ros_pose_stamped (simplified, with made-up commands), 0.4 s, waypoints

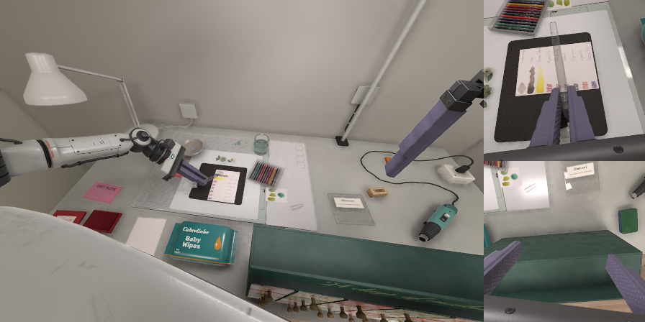R 390 -201 399, 0 0 -100, 0 -100 0, 128. L 456 307 51, 18 -64 -75, -96 -27 0, 11. Base. Head 21 49. Camera 143 28 612, 62 24 -75, 36 -93 0
right_pose: {position: {x: 0.3902, y: -0.2008, z: 0.3990}, orientation: {x: 1.000, y: -0.001, z: -0.001, w: 0.000}}
right_gripper: {position: 0.1280}
left_pose: {position: {x: 0.4562, y: 0.3067, z: 0.0511}, orientation: {x: 0.744, y: -0.565, z: 0.285, w: 0.214}}
left_gripper: {position: 0.0109}
base: {forward: 0.0000, left: 0.0000, turn_left: 0.000}
head: {pan: 0.365, tilt: 0.850}

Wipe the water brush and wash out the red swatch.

right_pose: {position: {x: 0.3901, y: -0.2007, z: 0.3990}, orientation: {x: 1.000, y: -0.001, z: -0.001, w: 0.000}}
left_pose: {position: {x: 0.4853, y: 0.2724, z: 0.0590}, orientation: {x: 0.744, y: -0.565, z: 0.286, w: 0.214}}
left_gripper: {position: 0.0088}
base: {forward: -0.0002, left: 0.0000, turn_left: 0.000}
head: {pan: 0.364, tilt: 0.850}
